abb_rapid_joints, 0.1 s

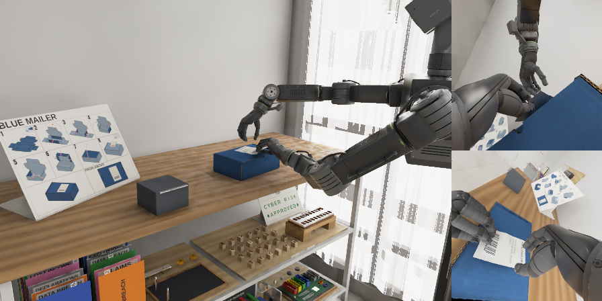R joints 83 40 -84 62 103 -56 -32, 660 -227 123, -1 0 -100, 67 74 -1, 32, tips 13 17 104, 18 62 105, 3 62 105, -10 63 102, -23 64 92. L joints 48 -5 -84 65 -64 -58 110, 600 -182 93, 87 -28 -40, -38 13 -91, 0, tips 13 -36 104, 18 -45 104, 3 -45 104, -10 -41 101, -23 -43 92. Torso joints 681. Base. Camera 229 1188 487, 34 -90 -27, -93 -36 2
T_ROB_R: MoveAbsJ [82.6,40.3,-83.8,62.2,103.1,-56.4,-32.2], vmax, fine, tool0;
T_ROB_R: g_MoveTo 32.3;
T_ROB_R: Set_thumb [12.9,16.8,104.4];
T_ROB_R: Set_index [17.6,61.6,105.2];
T_ROB_R: Set_middle [3.4,61.9,105.4];
T_ROB_R: Set_ring [-10.4,62.7,102.3];
T_ROB_R: Set_little [-23.1,64.1,91.5];
T_ROB_L: MoveAbsJ [48.4,-5.0,-84.1,65.1,-63.8,-57.7,109.7], vmax, fine, tool0;
T_ROB_L: g_MoveTo 0.0;
T_ROB_L: Set_thumb [13.4,-36.1,104.0];
T_ROB_L: Set_index [17.6,-45.1,104.5];
T_ROB_L: Set_middle [3.1,-44.7,104.1];
T_ROB_L: Set_ring [-10.3,-40.6,101.3];
T_ROB_L: Set_little [-22.9,-43.2,91.9];
Set_torso [681.2];
Set_base [0.0,0.0,0.0];

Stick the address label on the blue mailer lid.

T_ROB_R: MoveAbsJ [79.8,38.4,-83.6,60.5,102.2,-53.5,-33.0], vmax, fine, tool0;
T_ROB_R: Set_thumb [13.0,16.7,104.4];
T_ROB_R: Set_middle [3.4,62.4,105.4];
T_ROB_R: Set_ring [-10.4,62.9,102.3];
T_ROB_R: Set_little [-23.0,64.5,91.7];
T_ROB_L: MoveAbsJ [48.3,-5.1,-84.0,65.1,-63.8,-57.6,109.6], vmax, fine, tool0;
T_ROB_L: Set_thumb [14.1,-45.7,100.5];
T_ROB_L: Set_index [17.0,-37.3,101.1];
T_ROB_L: Set_middle [3.4,-41.7,102.7];
T_ROB_L: Set_ring [-10.1,-39.6,100.8];
T_ROB_L: Set_little [-22.8,-43.1,91.9];
Set_base [-0.2,0.1,0.0];
